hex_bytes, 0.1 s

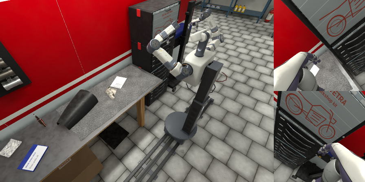R 641 714 1707, -1 100 2, -72 -3 69, 87, tips 15 -5 124, 24 95 126, 6 99 125, -10 40 67, -21 39 60. L 258 718 1420, -4 100 -1, 71 2 -70, 87, tips 15 5 124, 23 -96 126, 6 -99 125, -10 -40 66, -21 -39 60. Base. Camera 1250, -3 71 70, 100 4 0

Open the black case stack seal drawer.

86A8F18707847CD7DF4B28018388018007CA8018007C28008008008008008008007C476288F85076D8242E78007E9806800800800800800800800800800800800800800800800
